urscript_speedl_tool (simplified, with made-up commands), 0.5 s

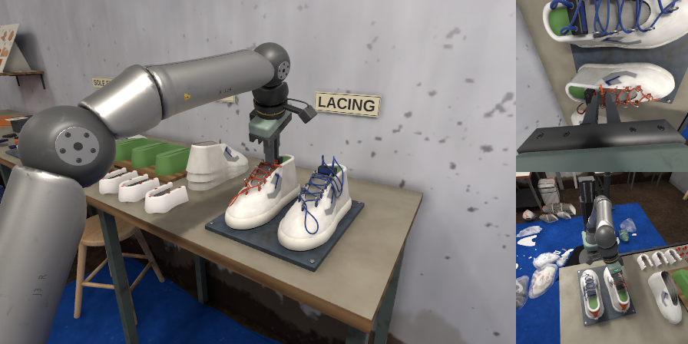R 33 226 695, 5 92 39, -50 36 -78, 12. Base. Camera 374, 0 36 93, 100 0 0

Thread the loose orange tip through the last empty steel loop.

speedl(in_tool([0.019, 0.000, -0.003, -0.01, -0.05, 0.02]), a=5)
rq_move(226)
set_base([0.000, 0.000, 0.000])
